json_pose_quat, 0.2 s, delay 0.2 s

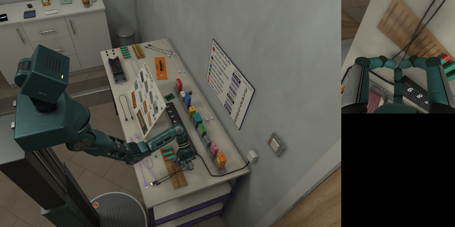R 533 -16 49, 1 -12 -99, -19 97 -13, 10, tips 0 -14 135, 12 7 134, -11 6 135. Base. Camera 226 -608 1298, 22 60 -77, 95 -33 1
{"arm": {"position": [0.533, -0.016, 0.049], "rotation": [0.001, -0.093, 0.994, -0.063], "gripper": 0.010, "thumb": [0.000, -0.014, 0.135], "index": [0.012, 0.007, 0.134], "middle": [-0.011, 0.006, 0.135]}, "base": [0.000, 0.000, 0.000]}

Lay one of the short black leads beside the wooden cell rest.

{"arm": {"position": [0.438, -0.043, 0.044], "rotation": [-0.003, -0.095, 0.995, -0.026], "gripper": 0.012, "thumb": [0.000, -0.015, 0.137], "index": [0.012, 0.007, 0.137], "middle": [-0.012, 0.007, 0.137]}}
